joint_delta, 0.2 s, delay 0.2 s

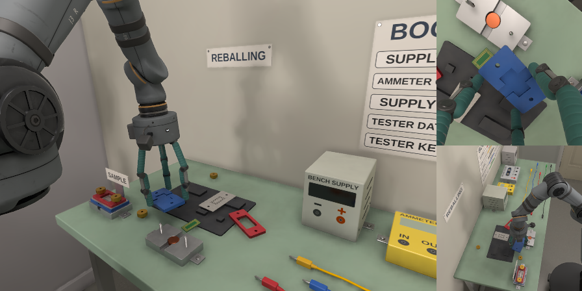R joints 28 -55 37 111 -16 38 -55, 520 71 74, 2 -6 -100, -98 22 -3, 81. Torso joints 812. Base. Camera 146 -393 384, 74 59 -31, 61 -79 -4

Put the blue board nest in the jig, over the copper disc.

R641429456610576414305496 B500500500
